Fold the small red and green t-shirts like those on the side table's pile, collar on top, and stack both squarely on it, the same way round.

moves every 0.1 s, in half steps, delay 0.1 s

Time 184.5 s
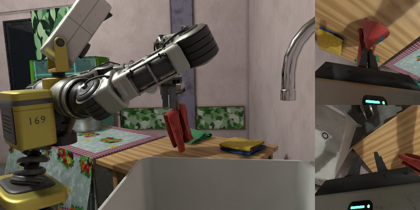C508 R509534473500600499454501589039e524489404 L522548555516597518413505549004e441502547

L502498501504530505500
L502498501505528503500
L503496502507528504500e503490495
L503496502508528507500
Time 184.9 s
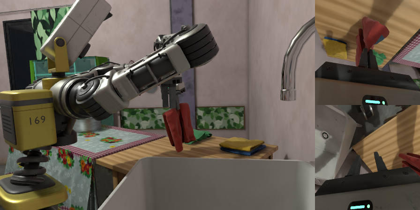C508 R509534473500600499454501589039e524489404 L522548556517597518426500567004e441502547

L503498502508528507500
L502500504509528505500
L502498504509530505500
L503496502508530507500
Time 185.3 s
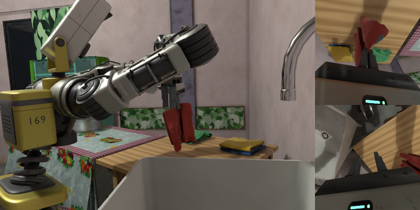C508 R509534473500600499454501589039e524489404 L523547556517596520442493581004e442501545

L503496502506528506500
L503498502507528504500
L504498505509528505500
L504498505509528505500
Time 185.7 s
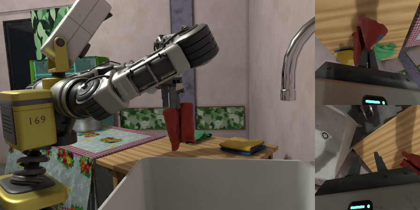C508 R509534473500600499454501589039e524489404 L524546557518596522461487591004e442501545

L503498502508528507500
L503498502508528507500
L503498502509528505500
L503498502507528504500
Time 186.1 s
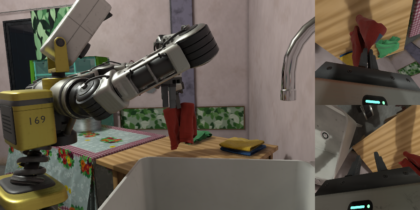C508 R509534473500600499454501589039e524489404 L524546557518595524481480596004e443501544

L504498505507528504500
L504498505509528505500
L505498503508528507500
L503498502508528507500
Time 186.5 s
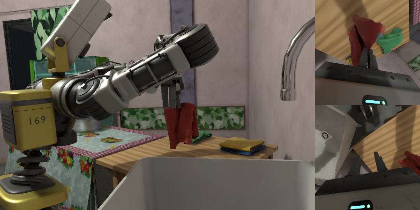C508 R509534473500600499454501589039e524489404 L525546558520595525503474596004e442501545

L503500502509528505500e500494500
L504498505509528505500
L504496505508530507500
L505498503506530506500
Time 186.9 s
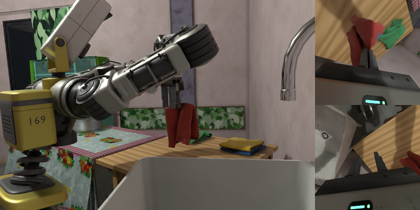C508 R509534473500600499454501589039e524489404 L526545559521594527524469592004e443501544

L503500502507528504500
L502498504509528505500
L504498505509528505500
L505500503509528505500
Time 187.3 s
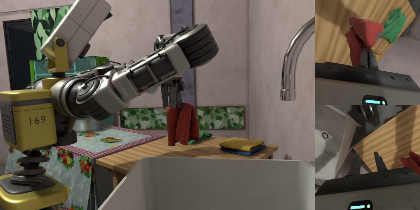C508 R509534473500600499454501589039e524489404 L527545560523593527544465583004e442501545

L505500503508528507500
L503498502506526506500
L502498501503516502500
hold
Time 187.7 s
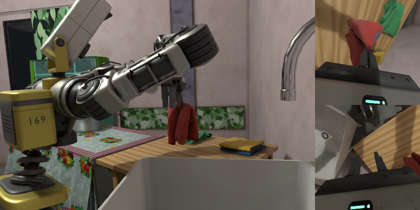C508 R509534473500600499454501589039e524489404 L528545560525593527562463570004e443502544

hold
hold
hold
L500500500502502501500
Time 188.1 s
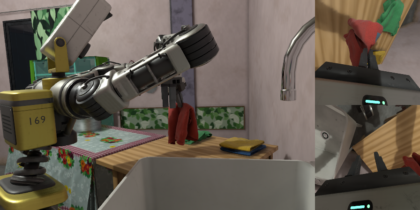C508 R509534473500600499454501589039e524489404 L528545560526593527563463568004e442502545

hold
hold
hold
hold
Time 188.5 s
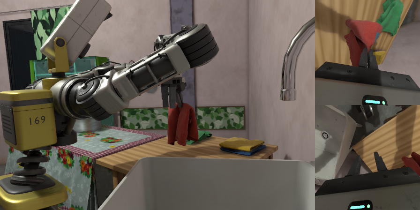C508 R509534473500600499454501589039e524489404 L528545560526593527564463567004e442502545

hold
hold
hold
L500500500500500500500
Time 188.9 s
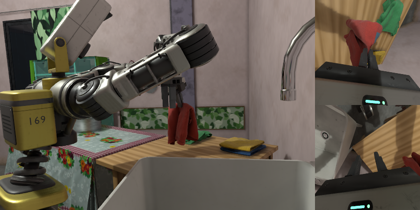C508 R509534473500600499454501589039e524489404 L528545560526593527564463567004e442501545

hold
hold
hold
hold
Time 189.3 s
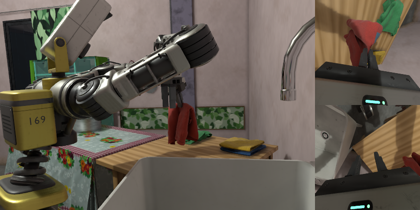C508 R509534473500600499454501589039e524489404 L528545560526593527563463568004e442502545

hold
hold
hold
L499500502497486498500
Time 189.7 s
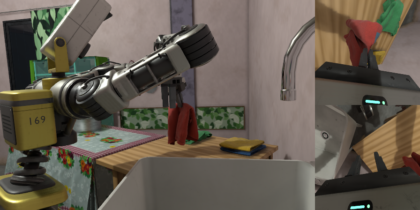C508 R509534473500600499454501589039e524489404 L528545560526593527563463568004e442502545

L498500503492474493500
L497500505491468492500
L496500507491468492500e498494499
L496502502491468492500
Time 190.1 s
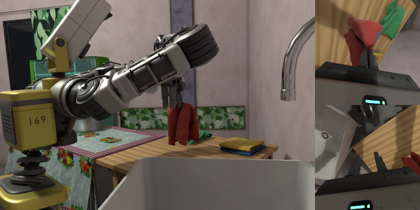C508 R509534473500600499454501589039e524489404 L528545561525593527550464578004e442502545

L496500502492468493500
L497502505492466493500
L498502503491466492500
L498502503491468492500
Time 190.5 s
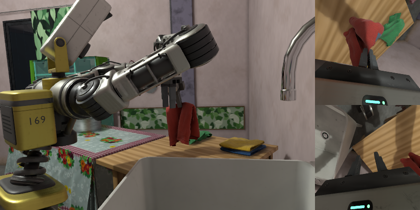C508 R509534473500600499454501589039e524489404 L527545562523594527528467590004e443501544

L497500505491468492500
L497500505491466492500
L495502504491466492500
L496502502492468493500
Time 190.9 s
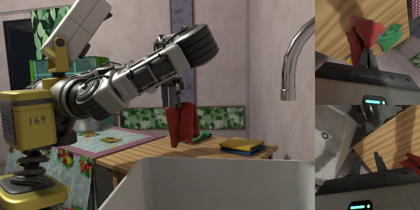C508 R509534473500600499454501589039e524489404 L526546563522594526502473596004e443502544

L497502505492468493500
L498502503492468491500
L498502503492468491500
L497502505491468492500
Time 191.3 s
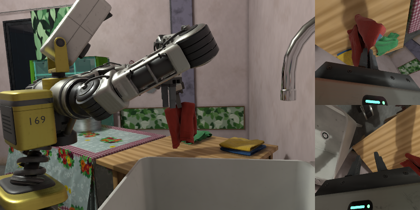C508 R509534473500600499454501589039e524489404 L526546564521594525478480595004e443503545

L498502503491466492500e504496498
L498502503491466492500
L498500503491468492500
L498502503491468492500
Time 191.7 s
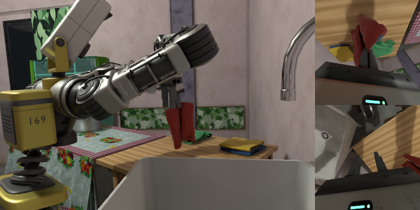C508 R509534473500600499454501589039e524488404 L525547565520595524454488588004e443502545

L498502503492468493500
L497502505492468493500
L498504503491468492500
L497504505492466491500
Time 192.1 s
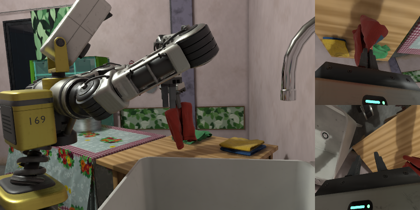C508 R509534473500600499454501589039e524489404 L525547565520595522434496575004e443503545

L498502503493466492500
L498502503493468492500
L498504503493468492500
L499504506493466492500e496494502
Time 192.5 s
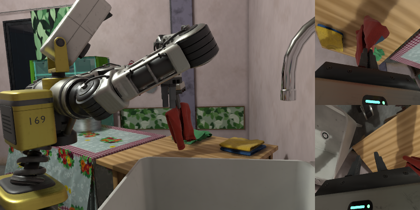C508 R509534473500600499454501589039e524489404 L524548566521595522417505556004e442504546

L500502504493466492500
L498502503493468492500
L498504503493468492500
L498504503493466492500
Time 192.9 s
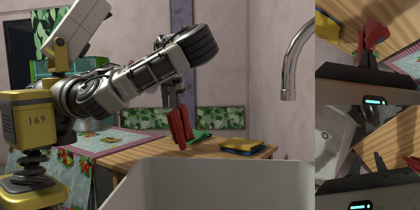C508 R509534473500600499454501589039e524488404 L524549567521595522407513533004e441503547

L498504503493466492500
L497504505493468492500
L499504506492468491500
L500504504492466491500
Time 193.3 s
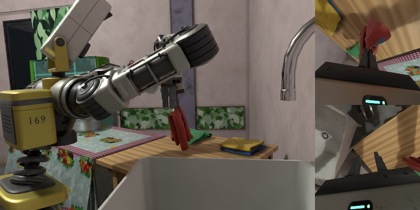C508 R509534473500600499454501589039e524488404 L524550568521595523402520509004e440503549

L499504502493466492500
L499504502493468492500
L500504504492468493500
L499504506492466493500
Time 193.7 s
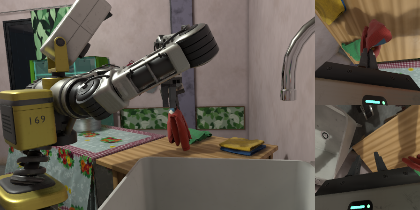C508 R509534473500600499454501589039e524488404 L523551569522595523405526483004e440504550

L498504503493466492500e496496502
L498504503493468492500
L500504504493468492500
R500500500 L500506504493466492500
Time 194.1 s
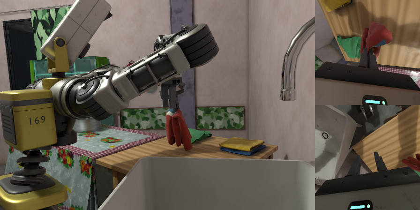C508 R509534473500600499454501589039e524489404 L523552570522595523414530459004e439504550

L500506504493466492500
L500504504493466492500
L500504504493470492500
L499502502496482495500
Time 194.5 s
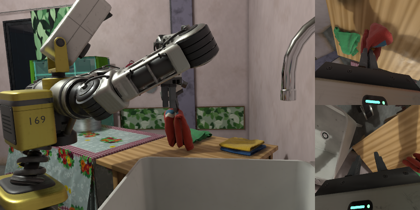C508 R509534473500600499454501589039e524489404 L523553571522595524429532438004e439505550

hold
L500500500500498500500
hold
hold
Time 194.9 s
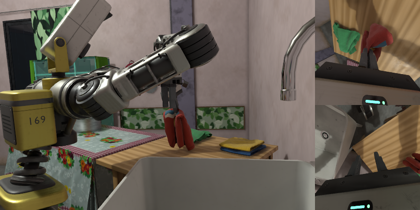C508 R509534473500600499454501589039e524489404 L523553571522595524435532431004e439505550

hold
hold
hold
hold
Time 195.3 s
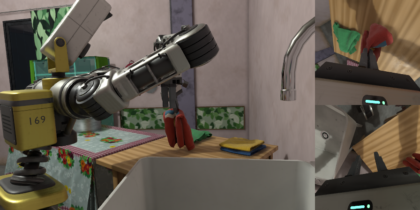C508 R509534473500600499454501589039e524489404 L523553571522595524435532431004e439505550

hold
hold
hold
hold
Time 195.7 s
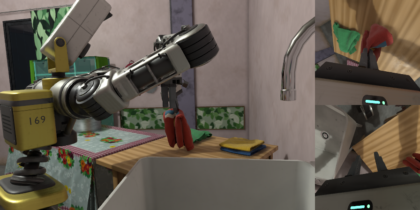C508 R509534473500600499454501589039e524489404 L523553571522595524435532431004e439505550

hold
hold
hold
hold
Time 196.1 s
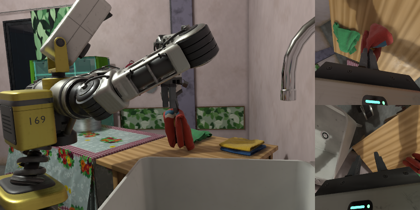C508 R509534473500600499454501589039e524489404 L523553571522595524435532431004e439505550

hold
L494506494
L488512489
L486514485
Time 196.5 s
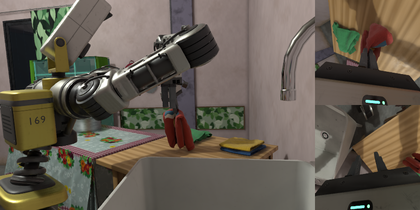C508 R509534473500600499454501589039e524489404 L522554570522595524435532431004e439505551

L486514485e485492514
L486514485
L486514485
L484516484
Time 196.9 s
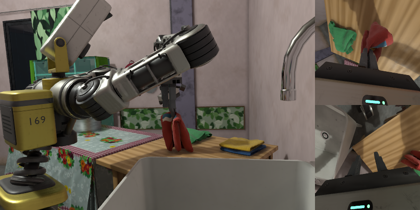C508 R509534473500600499454501589039e524489404 L519557567522595524435532431004e435504555

L482518483
L483518481
L481520480
L481520480
